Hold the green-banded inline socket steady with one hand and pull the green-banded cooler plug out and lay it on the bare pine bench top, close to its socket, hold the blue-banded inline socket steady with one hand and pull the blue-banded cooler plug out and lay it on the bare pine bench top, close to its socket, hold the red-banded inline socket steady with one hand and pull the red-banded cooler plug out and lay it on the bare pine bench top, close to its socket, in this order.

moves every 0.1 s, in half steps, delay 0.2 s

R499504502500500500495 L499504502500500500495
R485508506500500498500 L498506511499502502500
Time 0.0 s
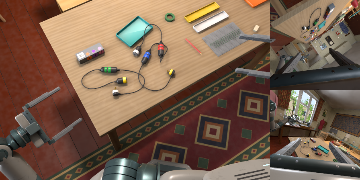C566 R599686372403507523521479596128e666737294 L440701329574515565446456572128e427751238

R465516509497500495484 L500512525495504505484
R432526515495498489500 L503518545488506509500
R402538520494498483489 L504524565483510514473
R382546525493496479500 L504528577480512517500
R375550527490498478490 L504530583480514519489e431446562
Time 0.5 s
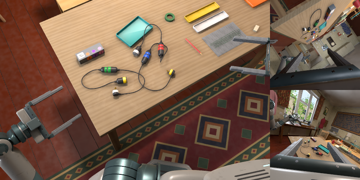C566 R592688374403511522520480596101e664737296 L440703333575520563449457575101e424749240

R375552527490498478500e447490552 L504530583480512519500e434444566
R374550525490498478489e441490554 L504530583480512521489e435438570
R374550525492498477500 L502530582480512521500
R372550525492498477490 L502530582480512521489
R374550525492498477500 L502530582480512521500
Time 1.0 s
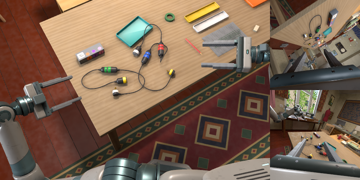C566 R565698379406527518514484598080e654735306 L442708350577539550463463585079e410738253

R374552525490498478489 L502530584480512521489
R374550525490498478500e419472555 L504528583480512519500
R374552525490498478489e412472552 L504530583480512519489
R376550524492498477500e409468549 L504530582480512519500
R378550524492498477500e409464547 L503530580480512521500
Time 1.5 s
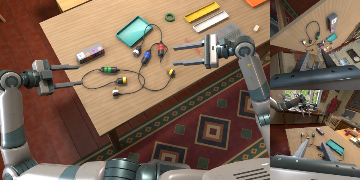C566 R539708384411543514510488599048e639730318 L443714367574557535478472593046e397721269

R390548521493498479497e413464542 L502528574482510519497
R404542519493498481500 L503526563485508516500
R418536518494500485500 L501524555489506513500e500442566
R424534517495500487500 L502524551489506513500e510462566
R419538516494500485500 L504528550489506513500e522486575
